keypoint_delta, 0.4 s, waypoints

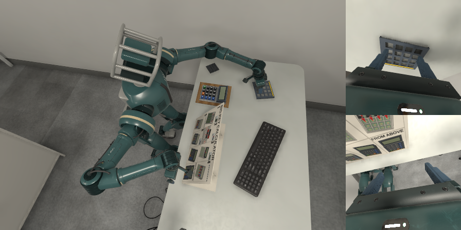R -102 947 183, 0 100 0, -26 0 -96, 110. L 451 1087 742, 27 96 0, -1 0 100, 77. Base. Camera 1134, -11 88 46, 99 12 0

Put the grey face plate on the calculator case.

R500500500 L500526500500499500501499500 B500500500
